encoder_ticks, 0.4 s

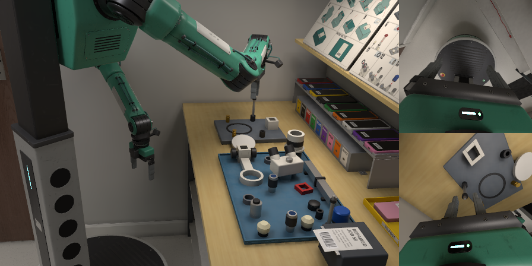R joints 51 15 -49 63 44 -95 96, 706 -156 940, -1 0 -100, -90 -44 1, 36. L joints 38 18 -115 88 32 -60 99, 269 46 652, 0 0 -100, 0 -100 0, 110. Torso joints 812. Base. Camera -518 -1132 1494, 62 66 -43, 73 -68 2
2633,2221,1488,2764,2554,972,3139,36,2484,2249,741,3044,2417,1371,3174,110,812,0,0,2048

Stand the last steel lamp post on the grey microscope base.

2591,2333,1529,2936,2593,896,3165,36,2484,2249,741,3044,2417,1371,3175,110,812,0,0,2048
